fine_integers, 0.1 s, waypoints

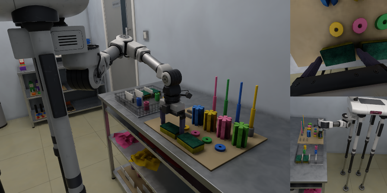R 560 -117 44, 0 0 -100, 8 -100 0, 110. Base. Camera 66 -739 471, 47 81 -33, 85 -52 -5
55957,-11729,4424,31376,1278,-5,11000,0,0,0

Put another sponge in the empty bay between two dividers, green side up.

55977,-11659,4271,31435,1251,-50,8000,-20,4,2
